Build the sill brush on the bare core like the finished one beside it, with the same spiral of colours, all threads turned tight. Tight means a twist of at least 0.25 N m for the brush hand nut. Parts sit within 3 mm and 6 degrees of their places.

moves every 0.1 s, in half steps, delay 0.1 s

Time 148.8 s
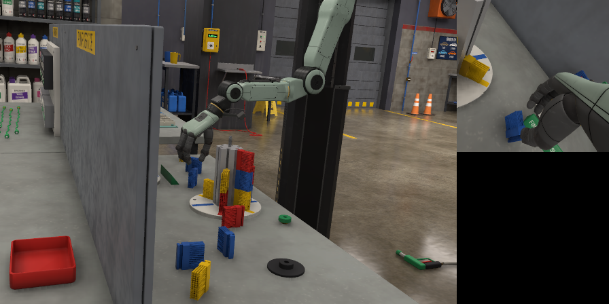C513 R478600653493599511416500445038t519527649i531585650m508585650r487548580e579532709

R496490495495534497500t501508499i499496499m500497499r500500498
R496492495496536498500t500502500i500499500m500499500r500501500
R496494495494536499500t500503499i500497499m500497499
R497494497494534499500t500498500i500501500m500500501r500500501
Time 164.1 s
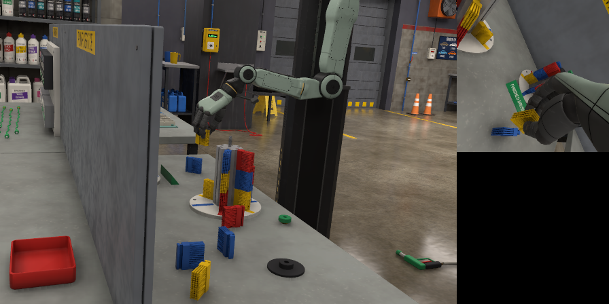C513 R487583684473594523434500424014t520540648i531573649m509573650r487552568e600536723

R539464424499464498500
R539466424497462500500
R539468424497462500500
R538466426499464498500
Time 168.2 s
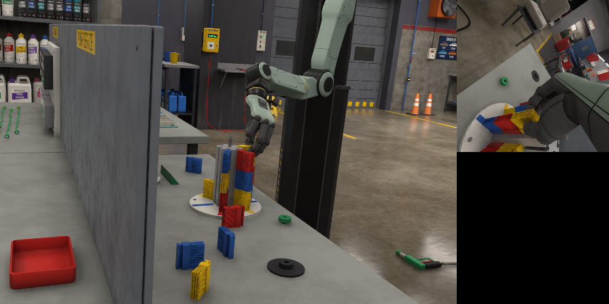C513 R524580612467593484539498408014t519540648i531573649m509573650r487552568e587533707

R500500500
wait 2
Rt501508498i499496499m500495498
Rt501500500i500499500m500499500
Rt500499500i500501500m500501500
hold
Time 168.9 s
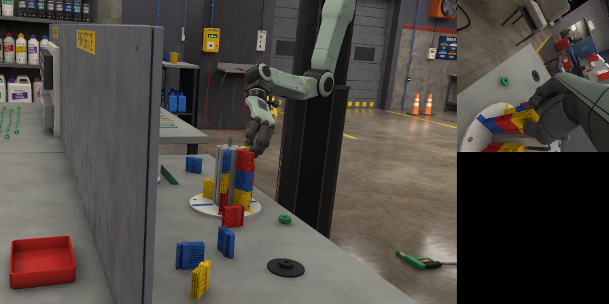C513 R524581612467593484539498408017t520538648i531574650m509574650r487552568e587533707

Rt500500499i500501500m500501500
Rt500499500i500501500m500501500
R500486500t500498500i500503500m500503500
R500462500t500494500i500506500m500507500r500498503
R493444513500502500500t500494500i500506500m500507500r500497507
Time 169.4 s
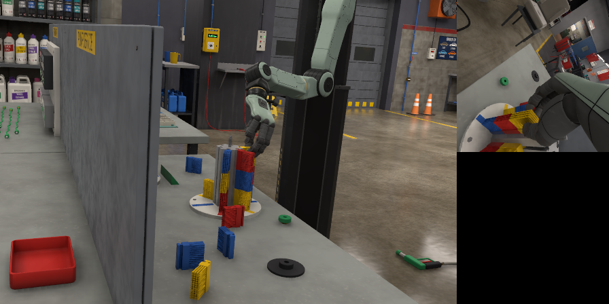C513 R524579612467593484539498408021t519536648i531576650m509576650r487552568e587533707

R482436535500506500500r500497508
R468452559500512500500r500499507
R458480578502518499500r500499505
R454506589502522499500r500500503
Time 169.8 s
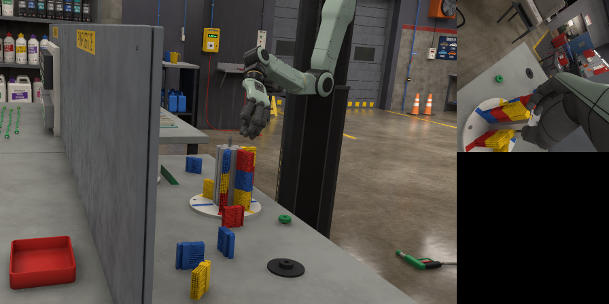C513 R517567624466593487531498405032t519531648i531581650m509582650r487549578e588534711

R452522590502524499500r500500502
R452528587502524499500
R454532586503524500500i499501501
R454536586503524500500
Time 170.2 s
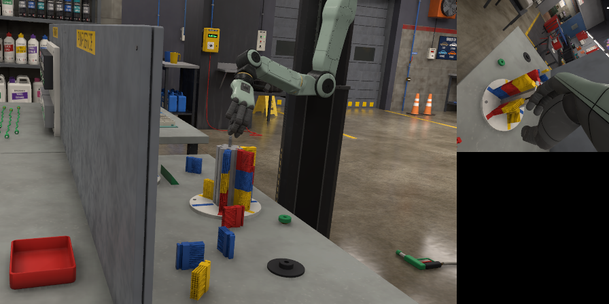C513 R507573644465594494513498401032t519531648i531582650m509582650r487549580e591535717

R454538586502524499500
R454538586501526502500
R456540585503524500500
R454542583503524500500
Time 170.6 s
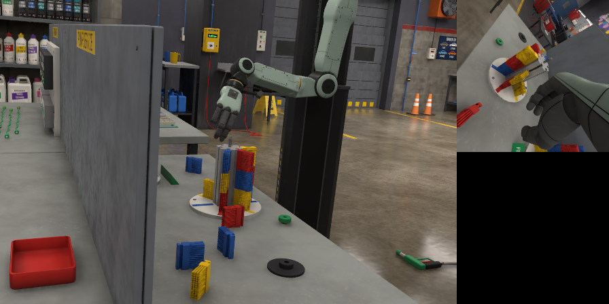C513 R497581663466594500495499400032t519531648i530582651m509582650r487549580e594535721

R453542585503524500500
R454544583503524500500
R454544583501524502500
R458544578501522502500
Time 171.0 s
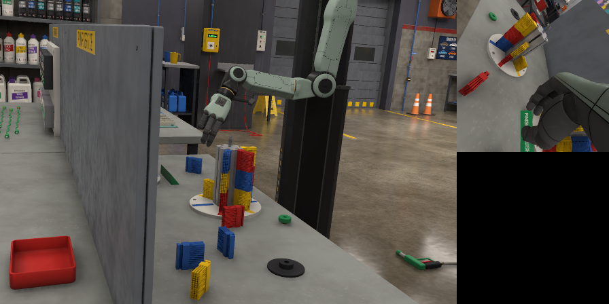C513 R486591682467594507477499403032t519531648i530582651m509582650r487549580e592535722

R463544571503518500500
R470542555502512499500
R479538535500506500500
R491528518
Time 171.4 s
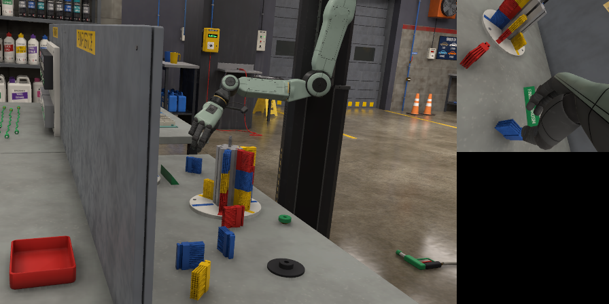C513 R479600694468594510468499405032t519531648i530582651m509582650r487549580e588535724

R498514507
R500502500
hold
hold
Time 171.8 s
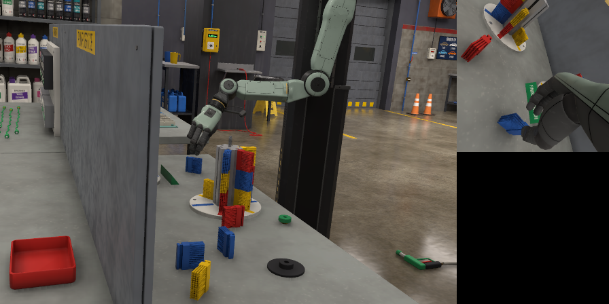C513 R479602695468594510468499405032t519531648i530582651m509582650r487549580e588535724

R500516500
R503532500
R503542500
R500542500501500502500i500496500m499498500
